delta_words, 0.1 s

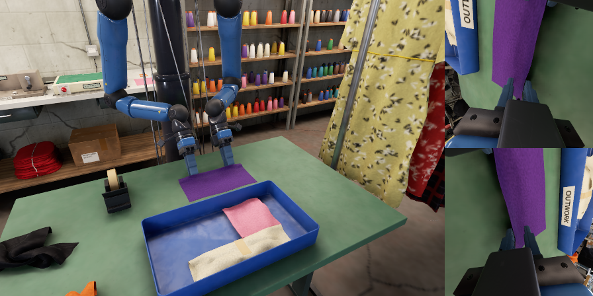R -114 520 751, 25 80 -54, 33 -59 -73, 24. L 21 519 811, 25 81 -54, -34 59 73, 24. Base. Camera 548, 0 49 87, 100 1 0

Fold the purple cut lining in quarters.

R left 4 up 1 away 7 tipaway 3 tipleft 1 L left 4 up 1 away 8 tipaway 3 tipleft 1 B500500500
